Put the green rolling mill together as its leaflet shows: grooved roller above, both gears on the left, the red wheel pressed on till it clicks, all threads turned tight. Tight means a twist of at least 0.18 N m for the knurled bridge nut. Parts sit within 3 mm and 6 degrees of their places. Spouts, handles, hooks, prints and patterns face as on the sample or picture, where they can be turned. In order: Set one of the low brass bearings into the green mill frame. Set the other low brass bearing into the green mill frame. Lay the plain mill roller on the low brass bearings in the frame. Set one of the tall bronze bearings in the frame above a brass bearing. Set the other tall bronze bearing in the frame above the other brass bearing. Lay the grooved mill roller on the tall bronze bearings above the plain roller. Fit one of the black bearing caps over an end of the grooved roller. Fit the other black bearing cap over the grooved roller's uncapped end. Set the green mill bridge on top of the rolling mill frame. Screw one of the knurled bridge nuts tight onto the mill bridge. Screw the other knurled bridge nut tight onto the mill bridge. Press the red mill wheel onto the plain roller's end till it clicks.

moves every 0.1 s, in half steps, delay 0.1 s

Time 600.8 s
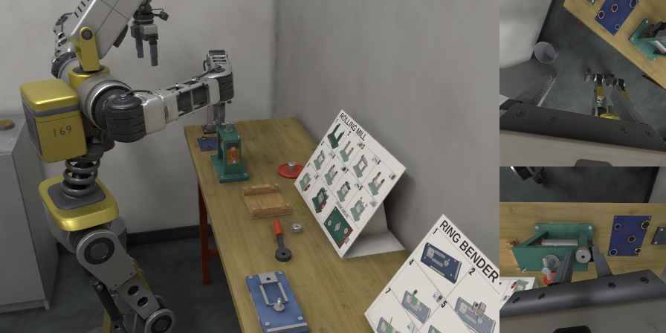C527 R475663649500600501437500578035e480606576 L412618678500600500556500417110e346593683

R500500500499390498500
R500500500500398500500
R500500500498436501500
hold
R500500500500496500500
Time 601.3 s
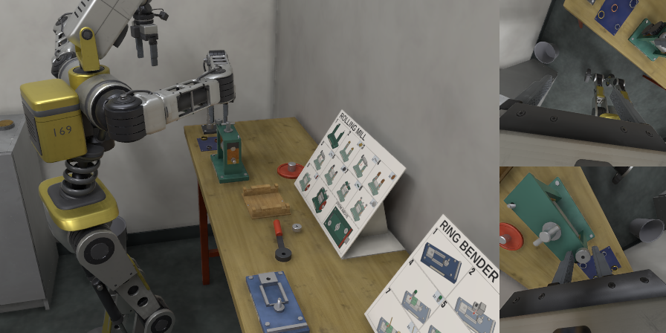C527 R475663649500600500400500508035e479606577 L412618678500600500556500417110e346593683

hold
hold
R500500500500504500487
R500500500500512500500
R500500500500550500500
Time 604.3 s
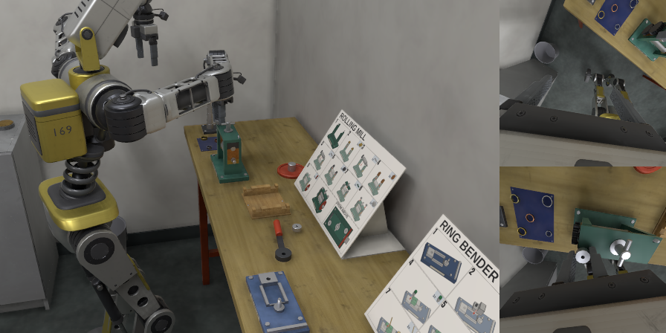C527 R475663649501600500540500408026e479604577 L412618678500600500556500417110e346593683

R497500497501578502500
R498500499500552500500
R498500499500540500500
R498500499500536500500
R498500499501534502500
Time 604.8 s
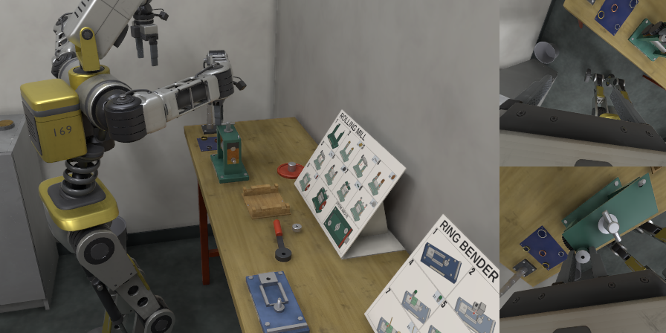C527 R475663649501600500480500402026e479603577 L412618678500600500556500417110e346593683

R498500499501540502500
R498500499500566500500
R498500499500590500500
R498500499502576499500
R498500501502550499500
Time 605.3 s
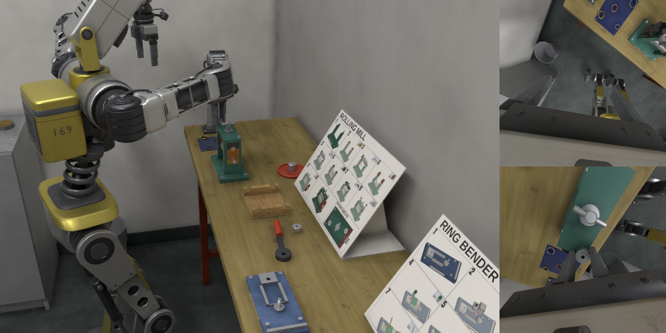C527 R475663649501600500429500430026e479603577 L412618678500600500556500417110e346593683

R498500501500538500500
R498500501500536500500
R498500501500536500500
R498500501500534500510
R500500500500520500509
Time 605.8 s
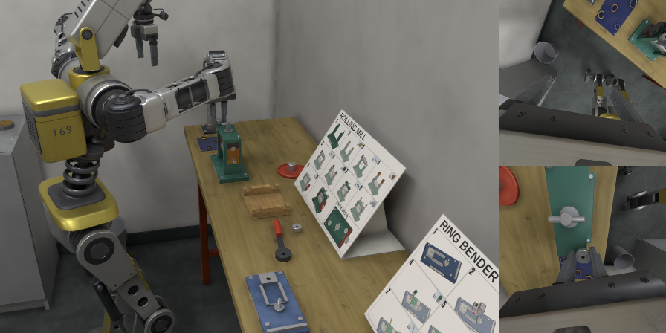C527 R475663649501600500408501461026e479602577 L412618678500600500556500417110e346593683

hold
hold
R502500499500494500500
R500500500500454500500
R500500500500412500500
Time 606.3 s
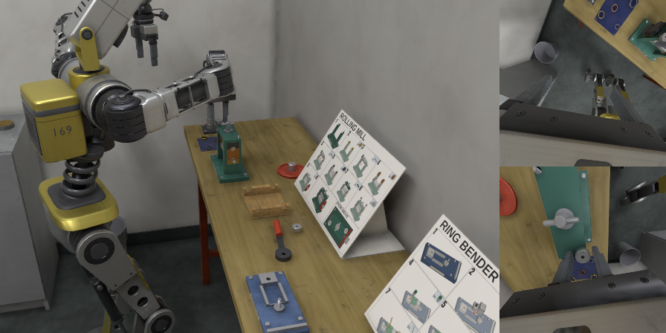C527 R475663649501600500408501460035e479603577 L412618678500600500556500417110e346593683

R500500500500394500500
R500500500500390500500
R500500500500390500500
R500500500500390500500
R500500500499390498500
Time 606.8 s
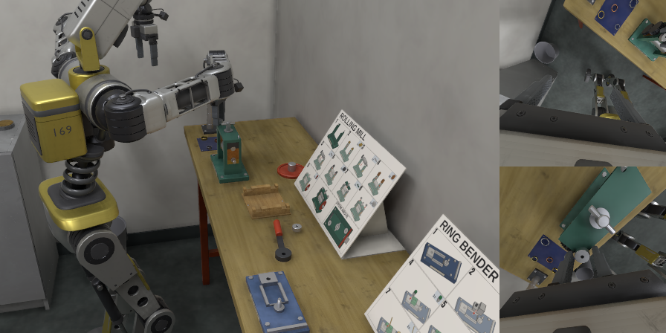C527 R475663649500600501485501401035e479604577 L412618678500600500556500417110e346593683

R500500500499390498500
R498500501498390501500
R500500500498390501500
R500500500500390500500
R500500500500390500500
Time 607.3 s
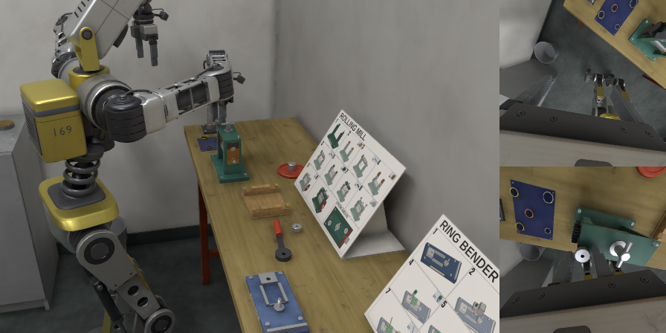C527 R475663649500600500578500437035e479604577 L412618678500600500556500417110e346593683

R500500500500390500500
R500500500500390500500
R500500500500390500500
R500500500500390500500
R500500500500390500500
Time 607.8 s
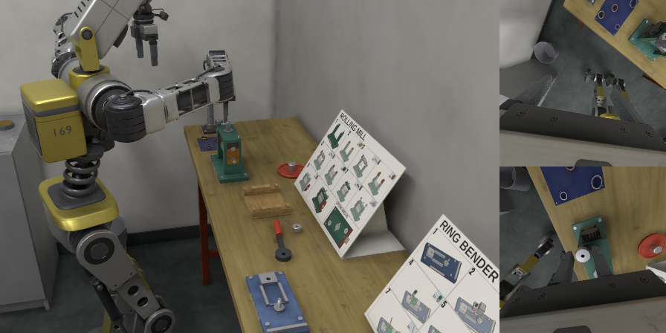C527 R474663649500600500593499536035e479605577 L412618678500600500556500417110e346593683

R500500500500390500500
R500502500499390498500
R500502500499390498500
R500500500498390501500
R500500500498390501500
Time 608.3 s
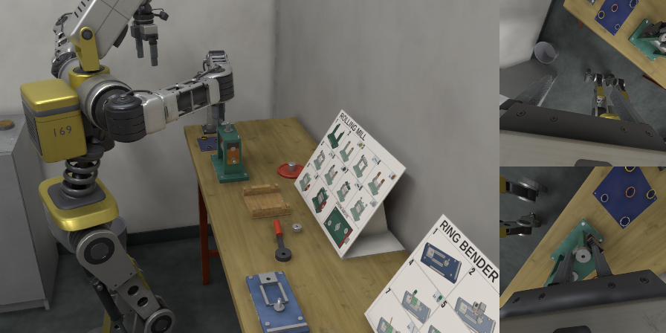C527 R475663649501600500515499599035e479606577 L412618678500600500556500417110e346593683

R500500500500390500500
R500500500500390500500
R500500500500390500500
R500500500500390500500
R500500500499390498500
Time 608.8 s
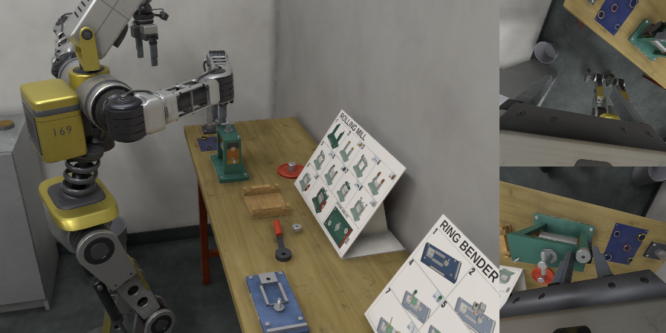C527 R474663649500600501422500563035e480606576 L412618678500600500556500417110e346593683

R500500500499396498500
R500500500500436500500
R500498500500478500500
hold
R500500500
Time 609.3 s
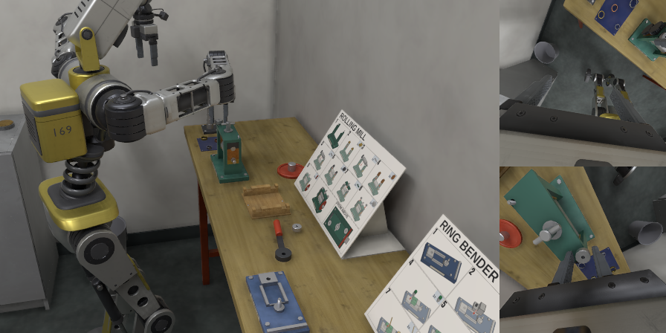C527 R475663649501600501400501507035e480606576 L412618678500600500556500417110e346593683

R500500500500502500487
hold
R500500500500512500500
R500500500500550500500
R500500500500588500500
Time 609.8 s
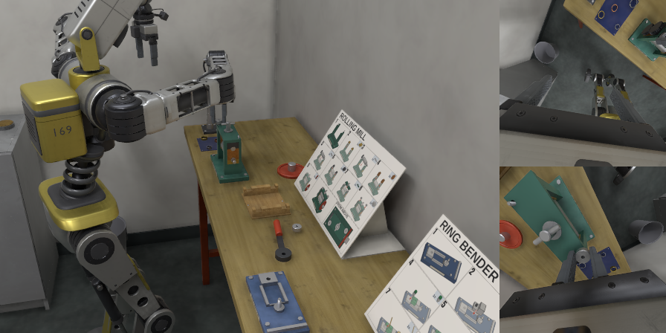C527 R474663649501600501401501517026e480606576 L412618678500600500556500417110e346593683

R500500500500606500494
R500500500501610502500
R502500499501610502500
R502500499500610500500
R502500499502610499500
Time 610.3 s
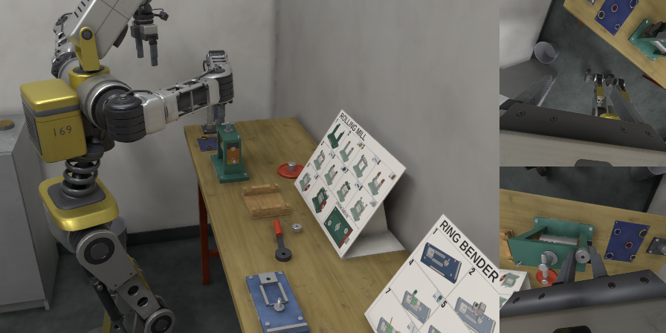C527 R474663649501600500461500592026e479606577 L411618678500600500556500417110e346593683

R502500499502610499500
R502500499500610500500
R501500498500610500500
R501500498502610499500
R501500498502610499500
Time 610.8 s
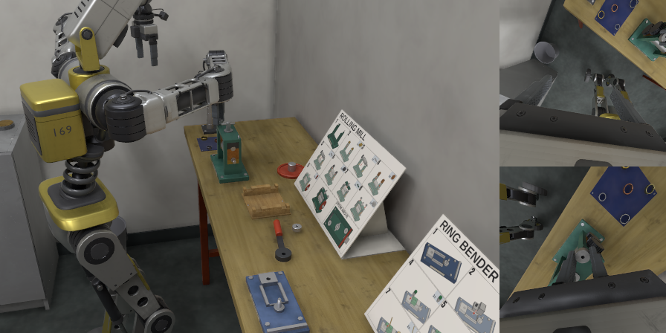C527 R474663649501600500560500580026e479605577 L412618678500600500556500417110e346593683

R501500498502610499500
R501500498500610500500
R501500496500610500500
R501500496500610500500
R501500496500610500500
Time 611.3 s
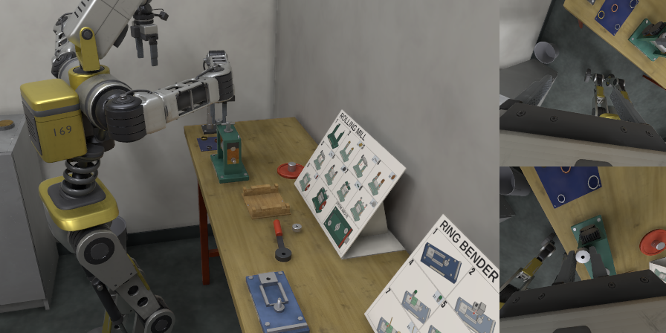C527 R475663649501600500599499489026e479605577 L412618678500600500556500417110e346593683

R499500496500610500500
R499500496500610500500
R499500496501610502500
R499500496501610502500
R499500496501610502500
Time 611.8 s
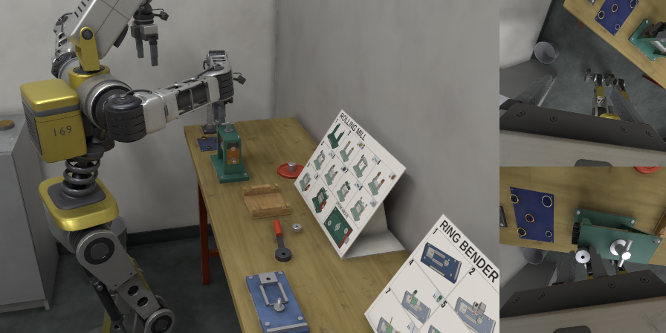C527 R475663649501600501540500408026e479604577 L412618678500600500556500417110e346593683

R499500498501608502500e500492500
R498500499500608500500
R498500499500610500500
R498500499501610502500
R498500499502610501500
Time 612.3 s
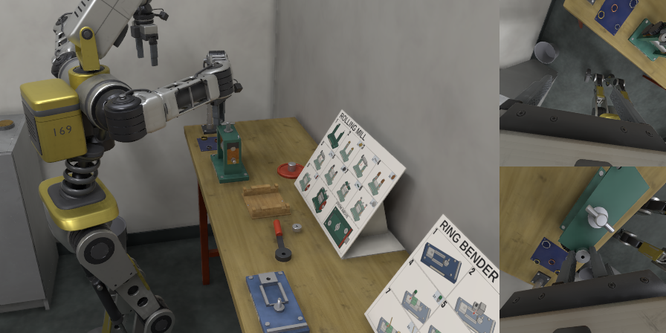C527 R475663649501600500441500419026e479603577 L412618678500600500556500417110e346593683

R499500498502602499510
R500500500500564500509
hold
R500500500
R500500500500492500500
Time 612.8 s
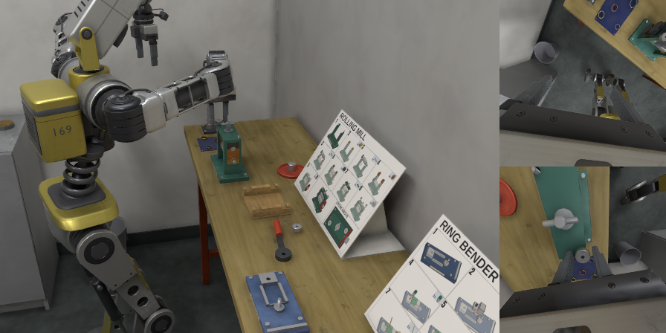C527 R475663649501600500406501466035e479602577 L412618678500600500556500417110e346593683

R500500500500454500500
R500500500500412500500
R500500500500394500500
R500500500500390500500
R500500500500390500500
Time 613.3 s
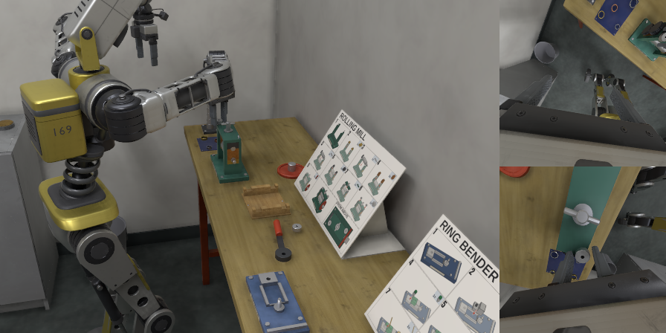C527 R475663649501600500446501416035e479603577 L412618678500600500556500417110e346593683

R500500500500390500500
R500500500499390498500
R500502500499390498500
R498500501500390500500
R500500500500390500500
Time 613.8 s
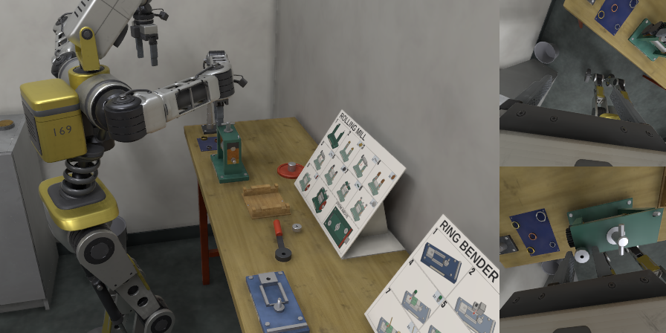C527 R475663649501600500546500411035e479604577 L412618678500600500556500417110e346593683

R500500500500390500500
R500500500498390499500
R500500500499390498500
R500500500500390500500
R500500500500390500500
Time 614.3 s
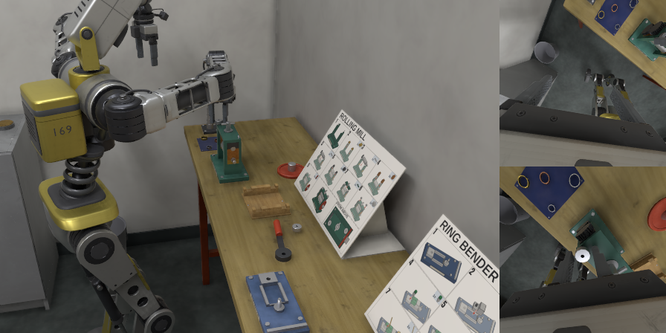C527 R474663649501600501600499495035e479605576 L412618678500600500556500417110e346593683

R500500500498390501500
R500500500498390501500
R500500500500390500500
R500500500500390500500
R500500500500390500500
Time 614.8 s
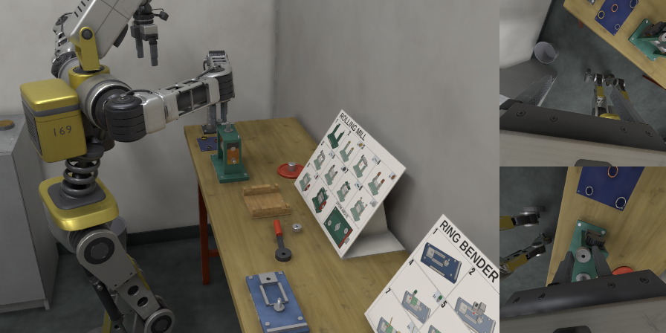C527 R475663649501600500554499584035e479605577 L412618678500600500556500417110e346593683

R500500500500390500500
R500500500500390500500
R500500500499390498500
R500500500499390498500
R500500500498390501500
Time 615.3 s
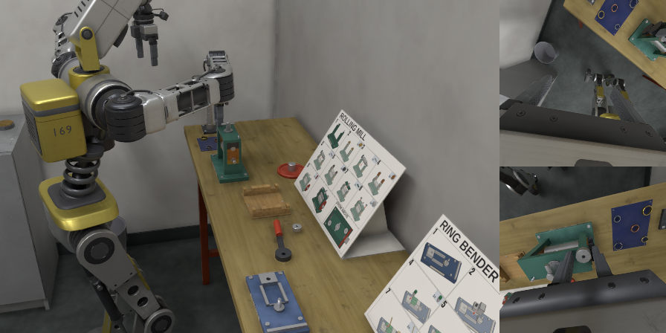C527 R475663649501600501454500589035e480606576 L412618678500600500556500417110e346593683

R500500500498390501500
R500500500500390500500
R500500500500396500500
R500500500500436500500
R500500500499478498500
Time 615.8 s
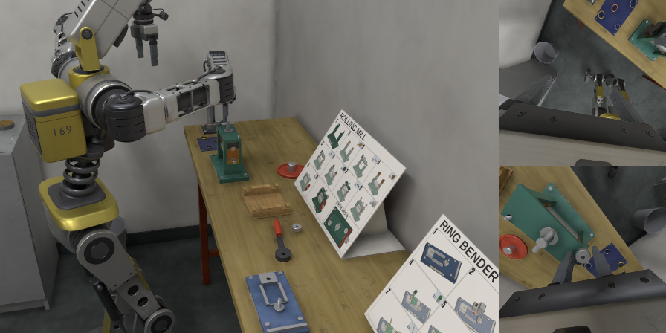C527 R475663649500600500401500512035e480606576 L412618678500600500556500417110e346593683

hold
R500500500500500500500
hold
R500500500500502500487
R500500500500504500500
R500500500500512500500
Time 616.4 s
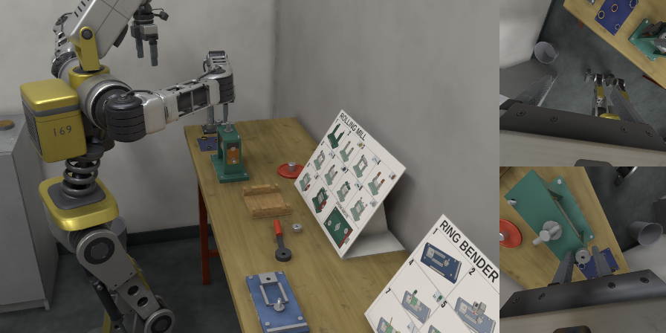C527 R475663649501600500400501508026e479606577 L412618678500600500556500417110e346593683

R500500500500548500500
R500500500500588500500
R500500500500606500494
R500500500502610499500
R502500499502610499500
